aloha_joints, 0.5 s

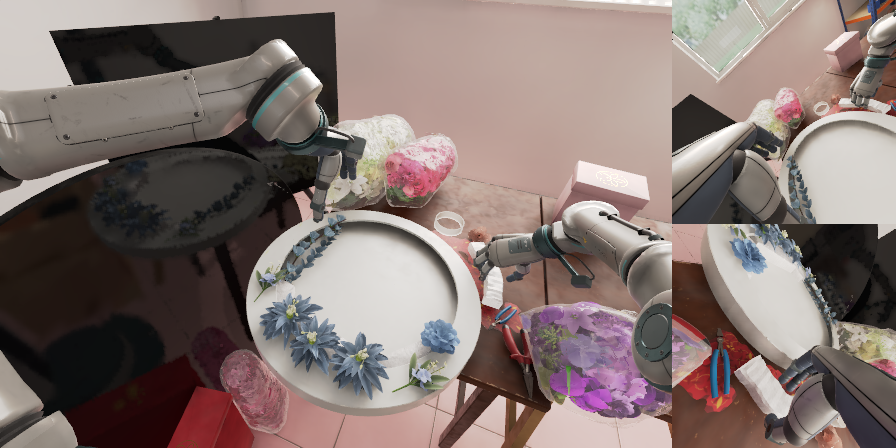R joints 104 5 1 41 56 -73 -102, 687 -161 33, 23 -6 -97, -10 99 -9, 42, tips 15 20 122, 21 77 123, 4 76 123, -12 77 120, -28 78 107. L joints 152 54 50 115 77 76 -153, 520 169 309, 0 0 -100, -99 10 0, 93, tips 15 10 122, 21 -103 119, 4 -105 123, -13 -106 119, -28 -102 98. Torso joints 669. Camera 128 28 631, 69 25 -68, 34 -94 0
[2.658, 0.947, 0.875, 1.999, 1.348, 1.324, -2.674, 1.00, 0.015, 0.010, 0.122, 0.021, -0.103, 0.119, 0.004, -0.105, 0.123, -0.013, -0.106, 0.119, -0.028, -0.102, 0.098, 1.811, 0.085, 0.025, 0.719, 0.977, -1.281, -1.776, 0.45, 0.015, 0.020, 0.122, 0.021, 0.077, 0.123, 0.004, 0.076, 0.123, -0.012, 0.077, 0.120, -0.028, 0.078, 0.107, 0.669]

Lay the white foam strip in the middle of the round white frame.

[2.658, 0.947, 0.875, 1.998, 1.348, 1.324, -2.674, 1.00, 0.015, 0.010, 0.122, 0.021, -0.103, 0.119, 0.004, -0.105, 0.123, -0.013, -0.106, 0.119, -0.028, -0.102, 0.098, 1.788, 0.086, 0.028, 0.703, 0.975, -1.274, -1.783, 0.29, 0.015, 0.026, 0.122, 0.021, 0.068, 0.123, 0.004, 0.068, 0.123, -0.012, 0.068, 0.120, -0.028, 0.070, 0.108, 0.669]
